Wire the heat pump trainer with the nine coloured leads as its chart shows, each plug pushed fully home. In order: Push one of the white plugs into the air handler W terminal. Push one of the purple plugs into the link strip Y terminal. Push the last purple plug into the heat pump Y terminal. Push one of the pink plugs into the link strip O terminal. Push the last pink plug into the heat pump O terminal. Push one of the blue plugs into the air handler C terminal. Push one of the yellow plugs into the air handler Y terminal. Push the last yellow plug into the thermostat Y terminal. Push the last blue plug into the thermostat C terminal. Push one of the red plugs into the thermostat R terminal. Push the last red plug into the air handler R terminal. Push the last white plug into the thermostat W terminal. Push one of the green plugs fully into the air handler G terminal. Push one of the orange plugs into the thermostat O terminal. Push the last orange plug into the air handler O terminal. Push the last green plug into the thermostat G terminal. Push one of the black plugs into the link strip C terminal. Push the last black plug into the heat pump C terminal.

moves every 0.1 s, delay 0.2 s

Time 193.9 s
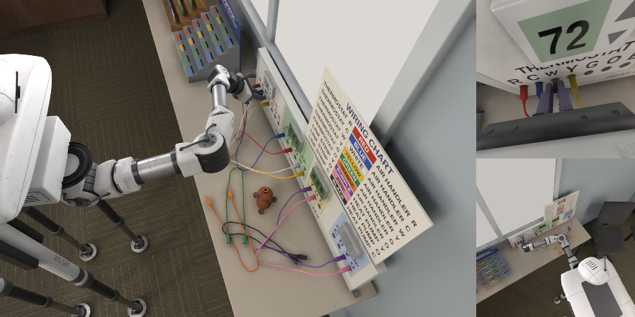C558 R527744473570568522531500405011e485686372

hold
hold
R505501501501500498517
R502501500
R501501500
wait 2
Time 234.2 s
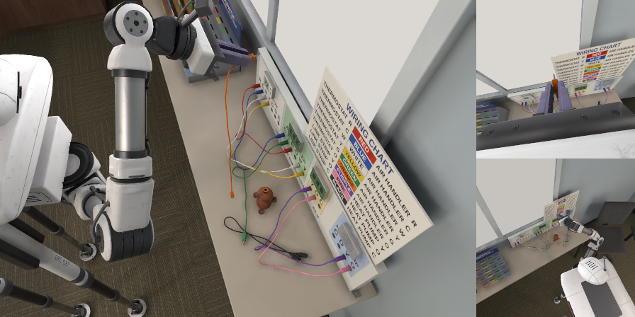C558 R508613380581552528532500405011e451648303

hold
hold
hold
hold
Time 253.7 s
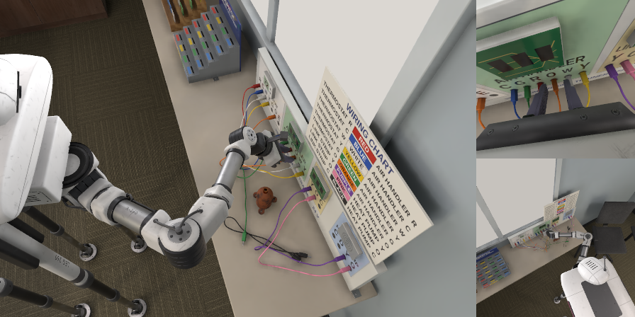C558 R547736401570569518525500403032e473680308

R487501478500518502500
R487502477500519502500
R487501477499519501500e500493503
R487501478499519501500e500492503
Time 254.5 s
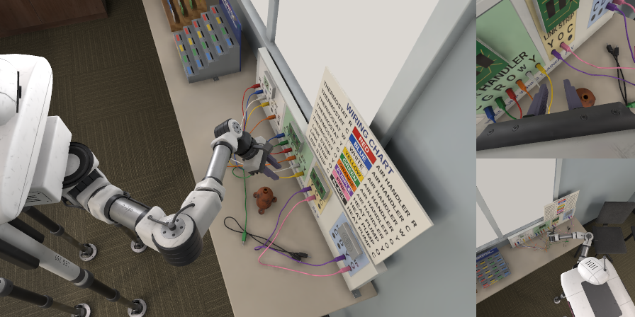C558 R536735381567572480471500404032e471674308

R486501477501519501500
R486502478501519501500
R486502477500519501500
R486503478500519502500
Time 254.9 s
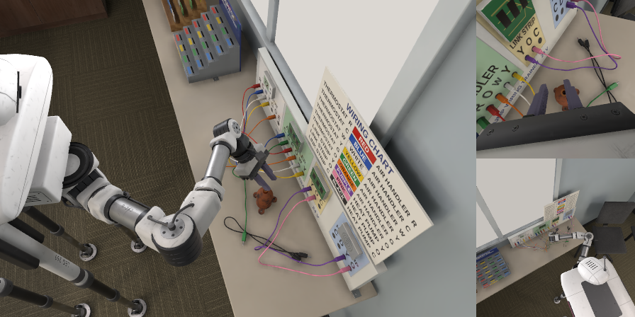C558 R530735373559573465449500414032e471674308

R486505478501519502500
R486506477501518501500e496491499
R486507477501518501500e494486498
R485506478501519501500
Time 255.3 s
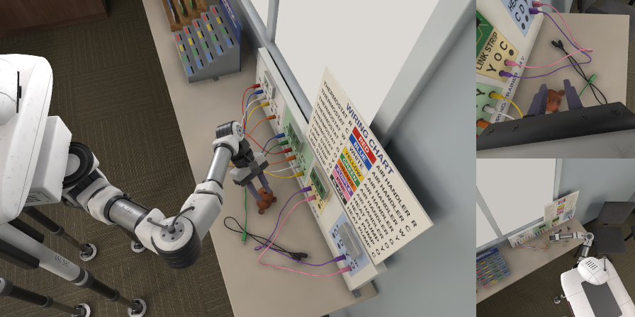C558 R523737362543575450424500435032e471676307

R485508478501519501500
R486509478501518501500e495494496
R486510478501518501500e494490497
R485514479501518500500e495500493
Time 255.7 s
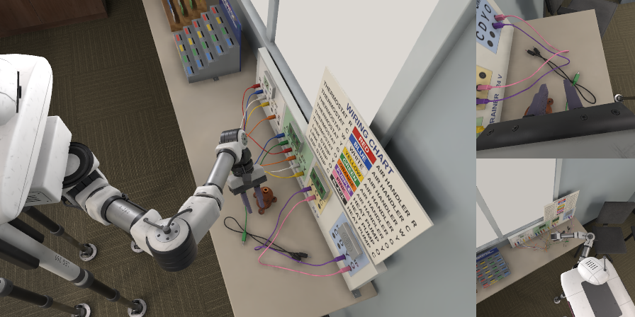C558 R517740352527576441409500458032e469673305

R486521480502517500500
R490527484501513501500
R494531490500509501500e504511500
R497529496e505501506
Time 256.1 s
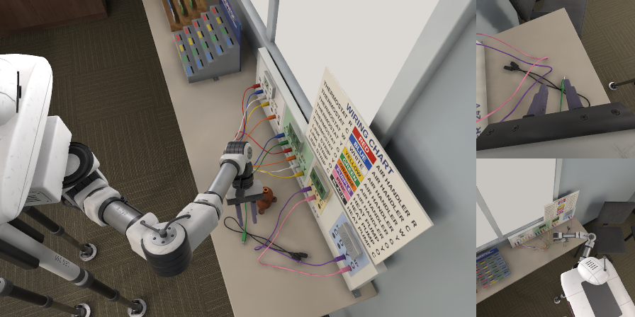C558 R511746342510578438401500484032e467673302

R499523499e505501506
R500514500501500499500
R500507500
R499502500500500500500
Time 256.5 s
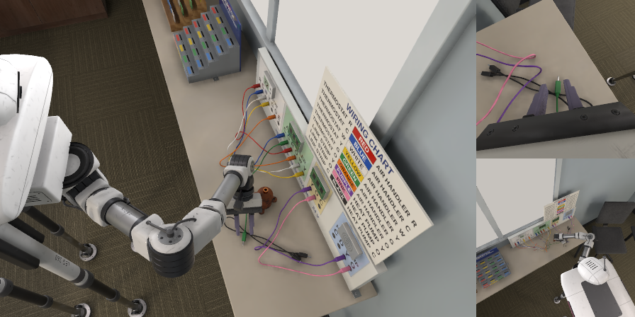C558 R509757339505578437400499492032e469676303

hold
hold
hold
R500503499504502501500
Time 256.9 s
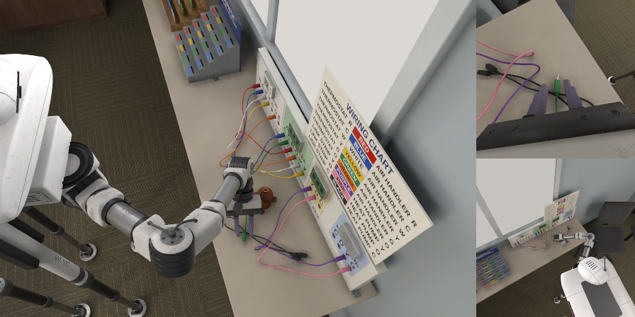C558 R509760339505578438400500492032e469677303

R501506498507503501500
R501505498506502500500
R500503498
hold
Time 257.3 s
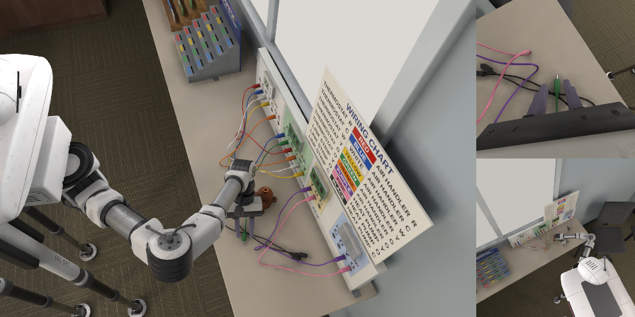C558 R509762339503582443400500495032e467678301

hold
hold
hold
R500500500500500500468
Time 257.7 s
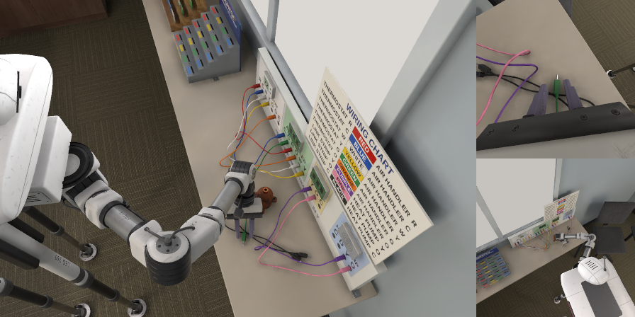C558 R509762339503582443400500495032e467678300

hold
hold
hold
hold
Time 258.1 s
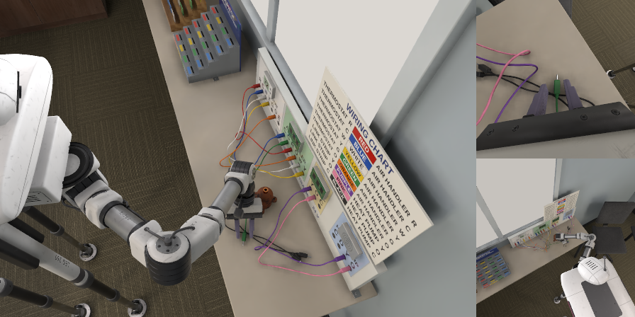C558 R509762339503582443400500495032e467678300

hold
hold
hold
R500494501
R499486502500499500500
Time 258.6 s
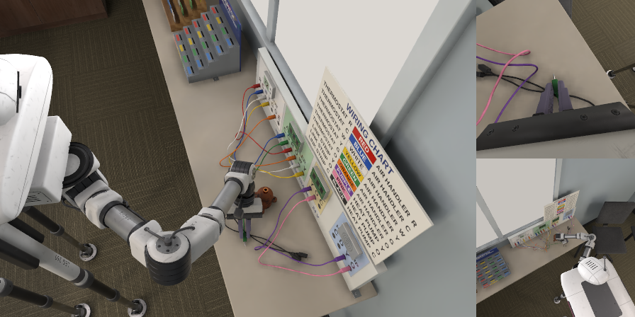C558 R509762339503582443400500495011e467678300

R496476507500496500500
R493468514500493500500
R490462522499489500500
R487460528498486500500
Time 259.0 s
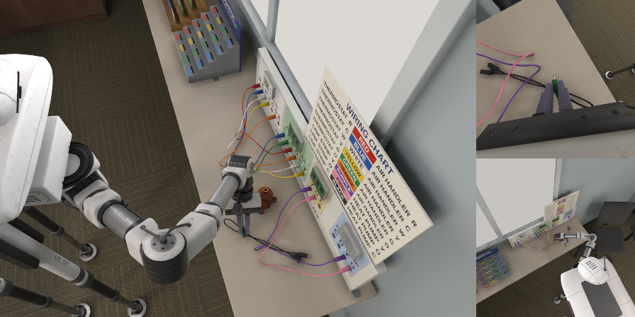C558 R508756340505583444400500492011e465675300

R486463532498484500500
R485467533499484500500
R483472535499483500500
R483475537498482500500
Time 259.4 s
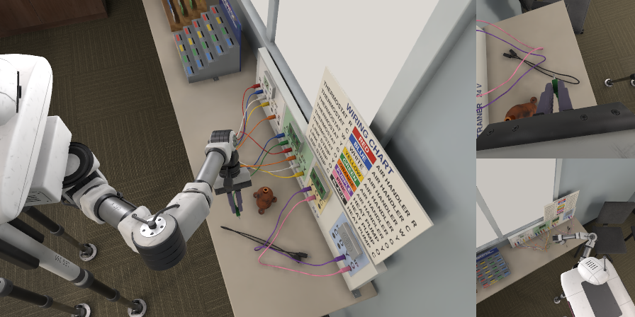C558 R502738354518581445405501469011e464664304

R483477538498481500500
R484478538499481500500
R487482540499481500500
R491487543499481499500e512496526
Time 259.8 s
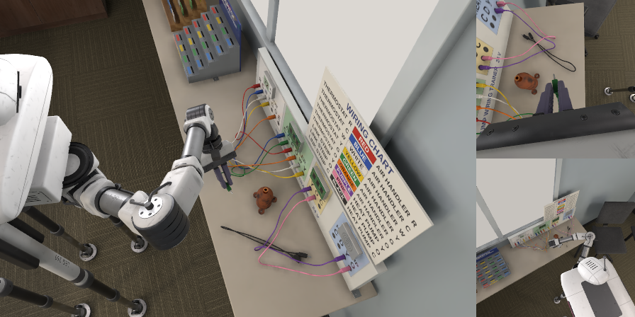C558 R495727370534580450417500444011e465657312

R495493547499481499500e516503530
R499497549500481499500e522516531
R501500550500481499500e522518531
R501501550500481499500
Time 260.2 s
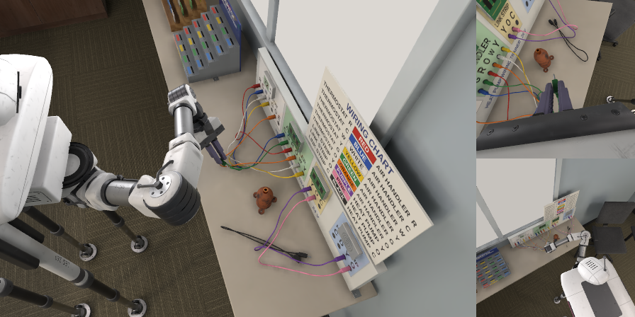C558 R491722387546579459434500425011e470654323

R500501550499481498500
R501500551500481498500
R505502549500481499500
R510505546500481499500
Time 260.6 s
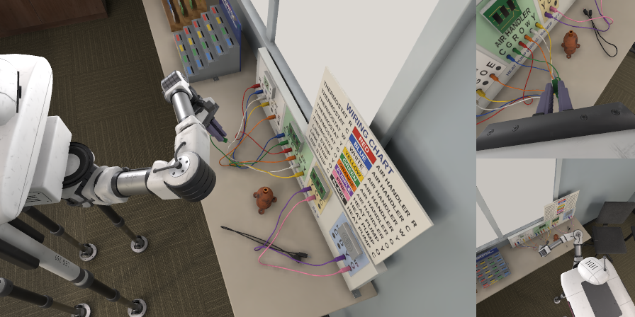C558 R491722409557577473458500409011e477659339

R519509541500481499500e508514514
R527513537501481499500e513530505
R534516533501481498500e512530500
R536517532501480498500
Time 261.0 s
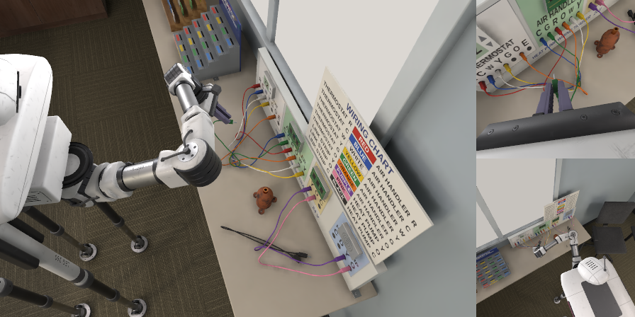C558 R497724431564576492489499401011e480662350

R536517532501480498500
R536518530501482498500
R534521526501485499500
R530523521501488499500
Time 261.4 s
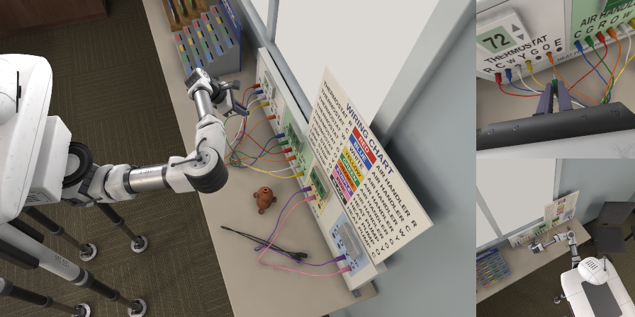C558 R512732446566575511517499402011e484673351

R524522514501493499500
R518518508501497500500
R512511504
R508504501
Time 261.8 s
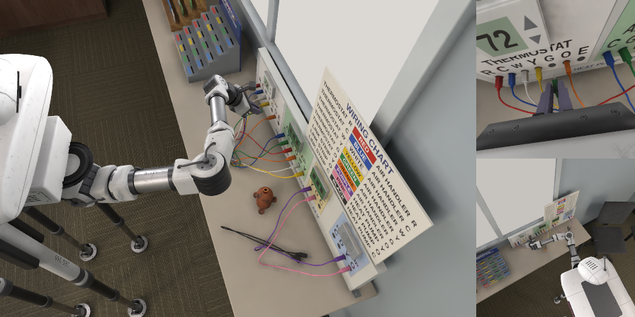C558 R523740454564574521531499405011e486681353

R504501500
hold
hold
hold
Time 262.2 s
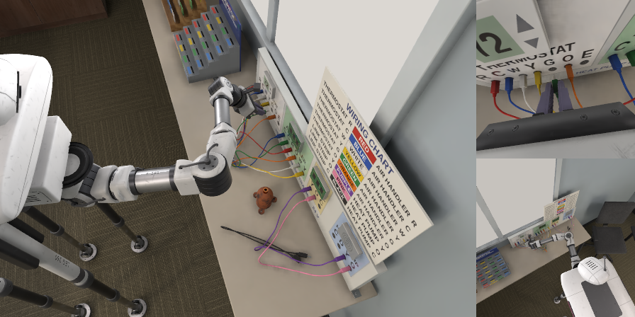C558 R527743455564574522532500405011e487683354

hold
R502500501
R504500502500501500500
R506500503
R508500503
R509500503
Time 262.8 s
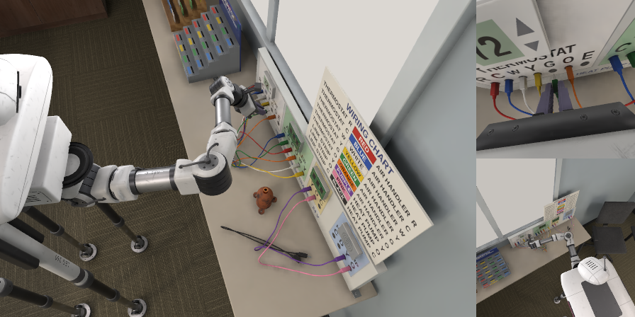C558 R528743455564574521531500405011e487683354

R509500503
R510500503
R512500504
R511500503
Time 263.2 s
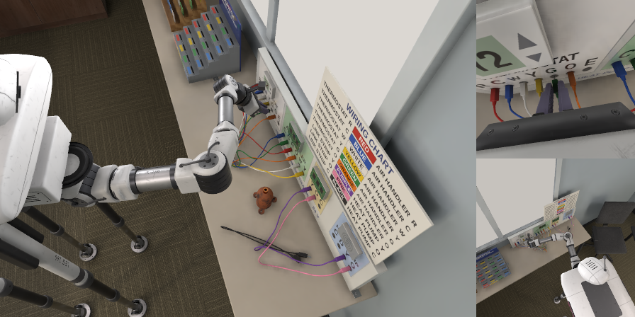C558 R531743457563574521531500405011e487684356

R510500503
hold
hold
R504500501501500498517
R502500500
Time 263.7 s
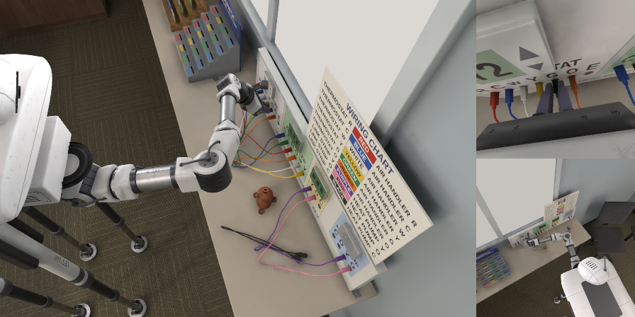C558 R533743457563575520531500405011e487684357

hold
R502500500
hold
hold
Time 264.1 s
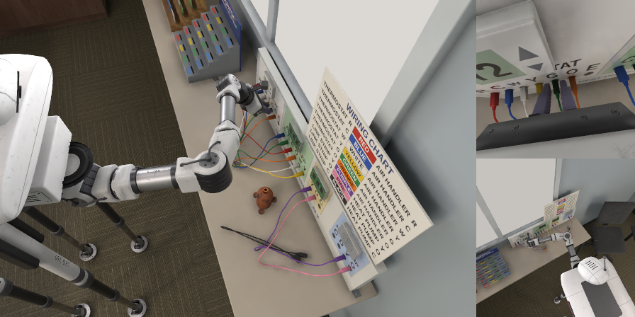C558 R533743457564574521531500405019e487684357

hold
hold
R497493498500500500491
R494487496
R490483487500501500500
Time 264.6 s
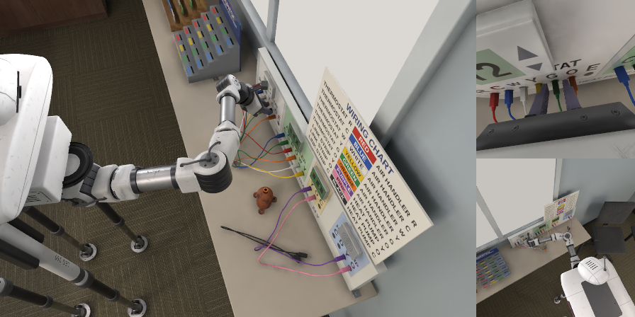C558 R533743457564574521531500405028e487684357

R488484477500503500500
R494489464500504500500e495486470
R502496454500505500500
R508499447500506499500
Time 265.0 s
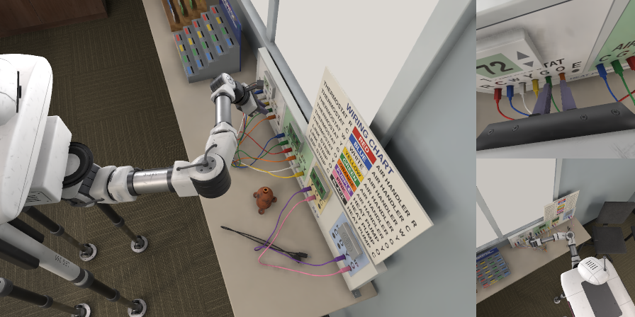C558 R529736450565574520529500404019e486680351

R511500445500506499500
R512500445500506500500
R512499446500507500500
R512499446499507500500e483493461
